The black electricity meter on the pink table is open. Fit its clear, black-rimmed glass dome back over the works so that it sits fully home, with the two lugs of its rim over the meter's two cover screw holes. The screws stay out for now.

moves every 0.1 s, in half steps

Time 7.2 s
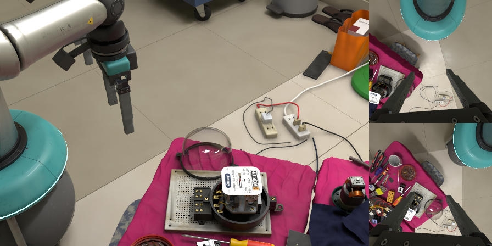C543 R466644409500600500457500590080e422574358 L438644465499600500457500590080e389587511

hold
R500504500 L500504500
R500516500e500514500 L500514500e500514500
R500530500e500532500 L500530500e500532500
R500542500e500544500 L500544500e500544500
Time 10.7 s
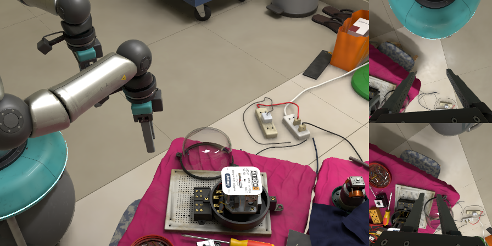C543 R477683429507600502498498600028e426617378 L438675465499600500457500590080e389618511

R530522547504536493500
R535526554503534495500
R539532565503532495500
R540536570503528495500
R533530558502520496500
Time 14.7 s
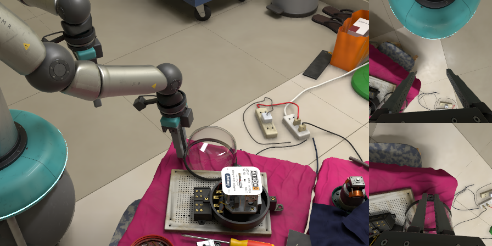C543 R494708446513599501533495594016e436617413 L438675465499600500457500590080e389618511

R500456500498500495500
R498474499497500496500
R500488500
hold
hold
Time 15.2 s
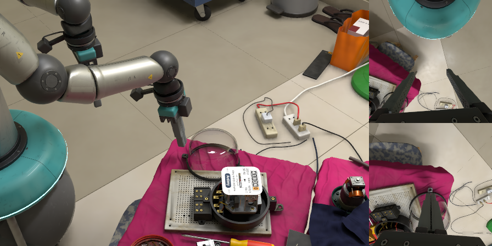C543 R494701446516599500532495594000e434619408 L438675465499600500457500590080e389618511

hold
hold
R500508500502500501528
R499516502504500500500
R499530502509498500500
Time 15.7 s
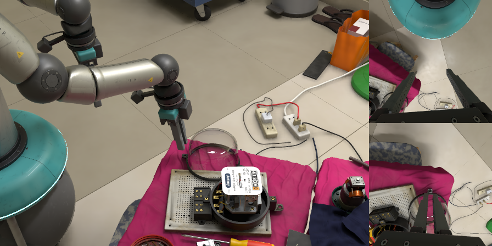C543 R494703446515599501532494594010e434619409 L438675465499600500457500590080e389618511

R501544503511498501500
R504546500508498502500
R507540499
R513526496
R515512497
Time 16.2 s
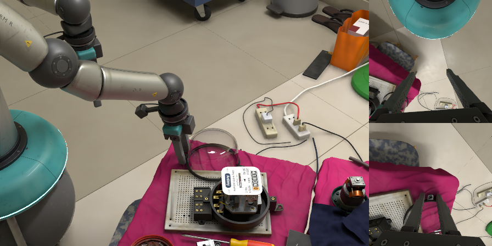C543 R495713446513599506532490594028e438616415 L438675465500600500457500590080e389618511

R515508497
R518510496
hold
hold
hold
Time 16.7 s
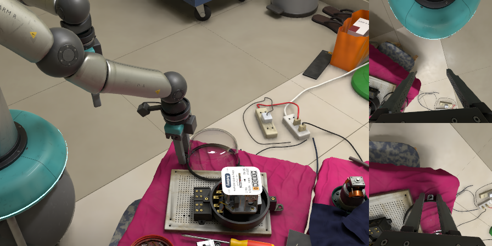C543 R495713446511599505533492594029e441613419 L438675465500600500457500590080e389618511

R515510497504496493493
hold
R517510498
hold
R520510501505496489477
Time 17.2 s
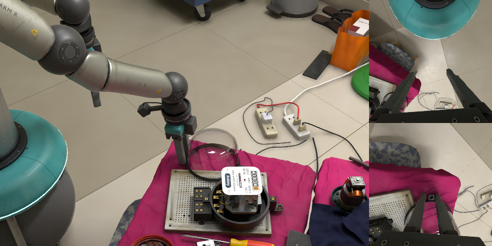C543 R495713445509600504533494594019e442612420 L438675465500600500457500590080e389618511

hold
hold
R499508502
hold
R496506500
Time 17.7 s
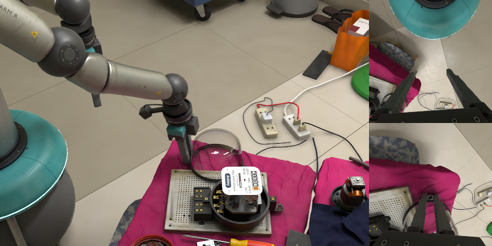C543 R497713445513599506531490594016e441612419 L438675465499600500457500590080e389618511

R491504500
R481498497
R472490497
R465480493
R470464493498502499500
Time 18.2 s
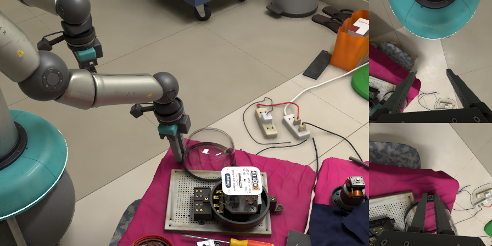C543 R492710445514599507531489595016e434619410 L438675465499600500457500590080e389618511

R478454495
R486450497
R494458499
R498472499
R498488499
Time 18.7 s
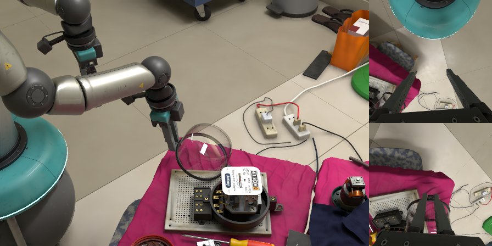C543 R489700444514599507531489594016e429622402 L438675465499600500457500590080e389618511

hold
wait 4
R501498503
hold
hold
R500500500499500497500
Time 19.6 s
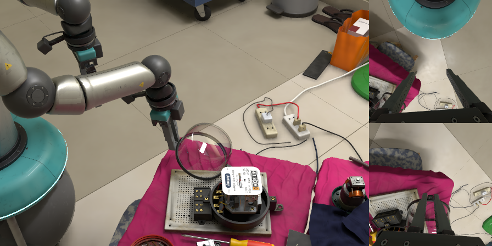C543 R489700444514599506531490594016e429622402 L438675465499600500457500590080e389618511

hold
R500502500498498499500
R501504498497496501500
R499510497495490502500
R496520495488486505500
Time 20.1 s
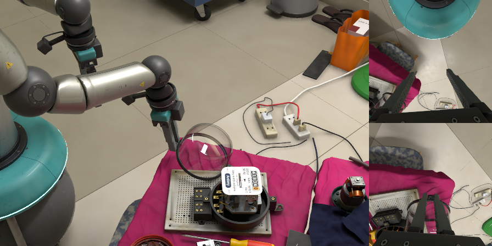C543 R489701444514599504528492596016e430621403 L438675465499600500457500590080e389618511

R493528496486480509500
R493530496484476510500
R494530495485478508500
R495528497487484507500
R496526495493490505500
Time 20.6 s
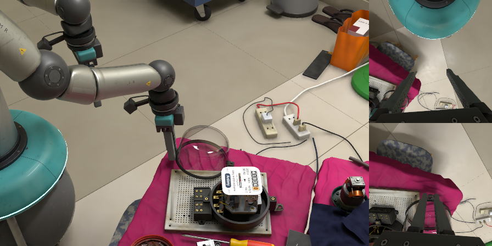C543 R488709443508599492510507599016e435618411 L438675465499600500457500590080e389618511

R498522499
R498518499501498503512
hold
hold
hold
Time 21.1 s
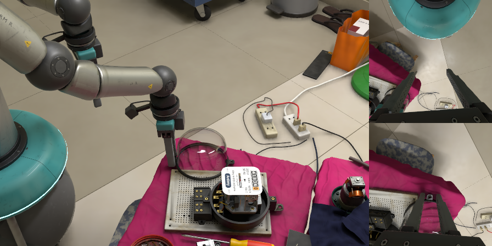C543 R487712443507599491508508599028e436617415 L438675465499600500457500590080e389618511

hold
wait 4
R499500497
hold
hold
hold
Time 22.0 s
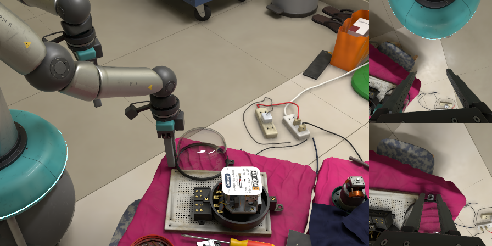C543 R487712442507599491508508599028e436617414 L438675465499600500457500590080e389618511

R506500501502500501500
R511502501504500502500
R508504502504500502500
R504508500
hold
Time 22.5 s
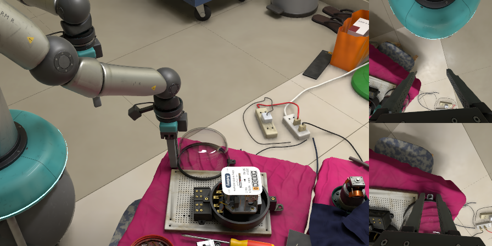C543 R489713442505600493508506600028e438615417 L438675465499600500457500590080e389618511

R501506498500500500494
hold
hold
hold
R501504494498500499478
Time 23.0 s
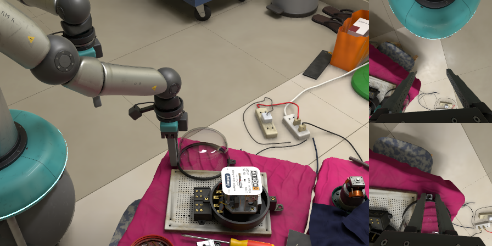C543 R489713443505600494507505600018e438615417 L438675465499600500457500590080e389618511

hold
hold
R497504496498502499500
hold
R497500496
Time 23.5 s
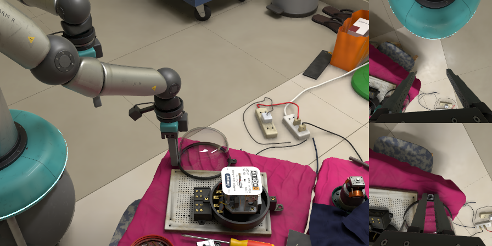C543 R489713442506600494508506600016e438615417 L438675465499600500457500590080e389618511

R497492496
R499480497499500497500
R504468502
R502458501500500496500
R502452501500500496500
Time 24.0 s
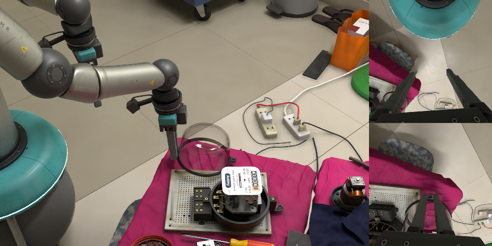C543 R489705442507600493508506599016e435618411 L438675465499600500457500590080e389618511

R500458500
R500470500499500497500
R500484500
hold
hold
hold
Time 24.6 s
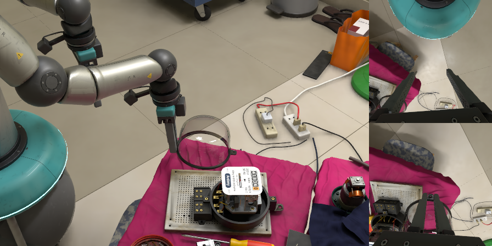C543 R489700442508599493508506599016e434619406 L438675465499600500457500590080e389618511

hold
hold
R502500501
R503500504499500497500
hold
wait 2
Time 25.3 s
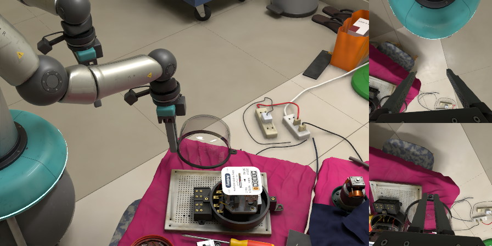C543 R489701443509599493508507599016e434619407 L438675465499600500457500590080e389618511

R501488498501498498500
R502474496e502498479
R505454491501500498500
R507438486502500496500
R517432464502498496500
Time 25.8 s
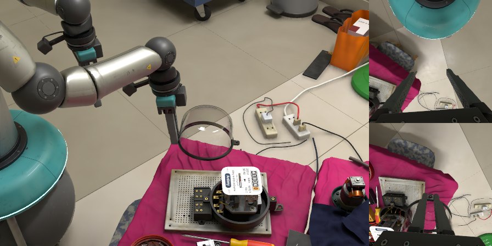C543 R490692441510599494507505600016e434619401 L438675465499600500457500590080e389618511

R528438442502496496500
R538460423505496496500
R542484414505496494500
R543498407503496495500
R542502409501496494500
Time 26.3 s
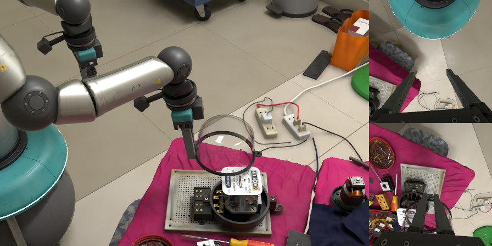C543 R501683419514599498503502600016e436614386 L438675465499600500457500590080e389618511

R539502419503498495500
R533502432
R524502449500500496500
R516500468500498496500
R507500486
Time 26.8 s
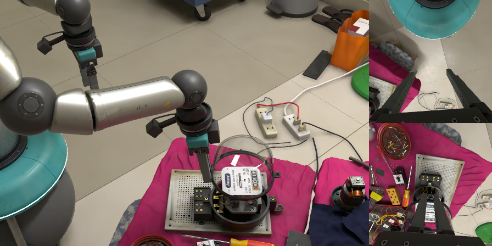C543 R508684405516599500502500600016e437611380 L438675465499600500457500590080e389618511

hold
R500498500
hold
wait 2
R498512499
R497528501
